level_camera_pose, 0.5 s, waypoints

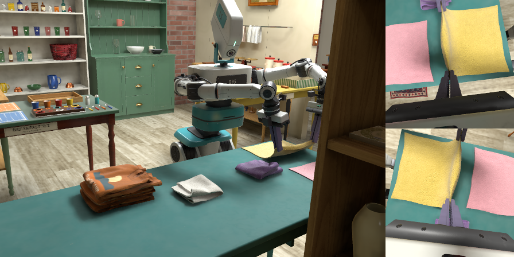R 369 502 1405, 26 96 12, 56 -5 -83, 4. L 556 502 1524, -21 96 -20, -55 5 83, 4. Base. Camera 1350, 1 29 96, 100 -2 0
R592626601526596512556495417004 L639625631479596480445505583004 B500500500

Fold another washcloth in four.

R586618612536593503555482418002 L633618641483593468445518582001
